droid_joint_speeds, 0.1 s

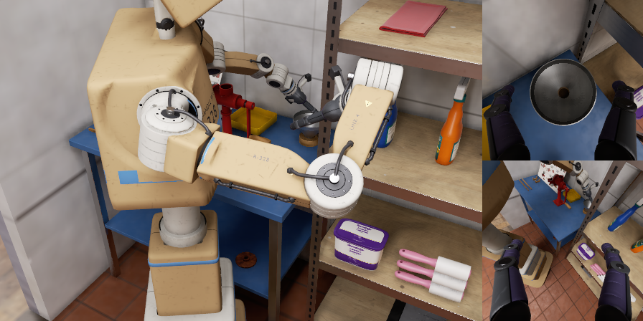R joints 78 26 -48 98 -84 21 147, 356 -29 505, -18 76 -63, 96 28 7, 126, tips 0 -74 146, 0 74 147. L joints 13 47 -8 55 -25 -24 147, 457 644 140, 58 28 -77, 43 -90 -1, 126, tips 0 87 139, 0 -86 139. Torso joints 712. Base. Camera 119 -1039 1104, 3 82 -57, 100 -6 -2

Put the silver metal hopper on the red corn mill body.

[0.00, 0.00, 0.00, 0.00, 0.00, 0.00, 0.00, 0.00, 0.000, 0.000, 0.000, 0.000, 0.000, 0.000, 0.28, -0.26, -0.16, -0.76, 0.26, 0.43, -0.35, 0.00, 0.000, 0.000, 0.000, 0.000, 0.000, 0.000, 0.000, 0.000, 0.000, 0.00]
